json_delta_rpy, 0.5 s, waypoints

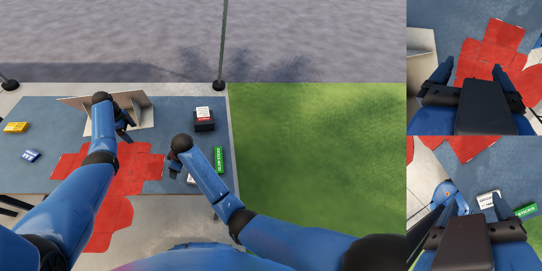R 463 112 933, 8 19 -98, 94 -35 1, 81. L 649 355 944, 1 -21 -98, -100 -8 0, 93. Base. Head 0 54. Camera 104 -2 1672, 59 0 -81, 0 -100 0

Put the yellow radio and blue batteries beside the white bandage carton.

{"right": {"position": {"x": -0.4, "y": 1.5, "z": 0.4}, "rotation": {"roll": -0.1, "pitch": 0.0, "yaw": 0.0}, "grip": 0.86}, "left": {"position": {"x": -0.1, "y": 1.3, "z": -0.4}, "rotation": {"roll": -0.1, "pitch": 0.0, "yaw": 0.0}}, "base": {"forward": -10.3, "left": 89.7, "turn_left": -0.2}, "head": {"pan": 0.1, "tilt": 0.0}}
